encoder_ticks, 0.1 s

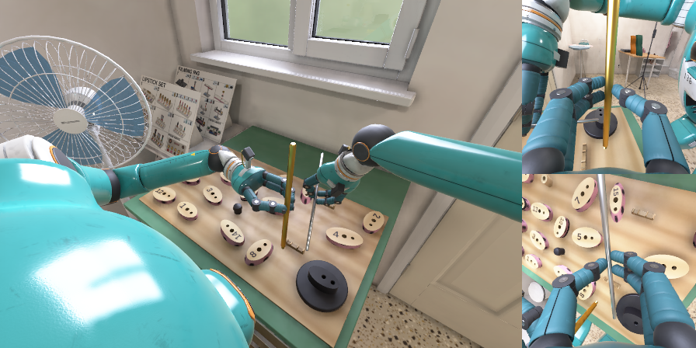R joints 113 39 -88 92 93 -50 136, 526 89 142, 13 44 -89, 53 -79 -31, 3, tips 0 -10 145, 12 10 146, -12 11 146. L joints 30 52 -14 114 -45 57 -167, 393 90 207, -3 -100 0, -100 3 1, 7, tips 0 12 145, 12 -12 146, -12 -12 146. Torso joints 412. Base. Camera 118 -119 564, 55 55 -63, 71 -71 -1
3329,2495,1050,3092,3108,1481,3594,3,0,-10,145,12,10,146,-12,11,146,2390,2642,1893,3344,1539,2692,149,7,0,12,145,12,-12,146,-12,-12,146,412,0,0,2048

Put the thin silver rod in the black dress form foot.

3250,2646,1132,3223,3164,1588,3368,0,0,-2,142,12,2,144,-12,5,144,2391,2642,1894,3345,1539,2692,149,0,0,5,142,12,-4,143,-12,-4,143,412,0,0,2048
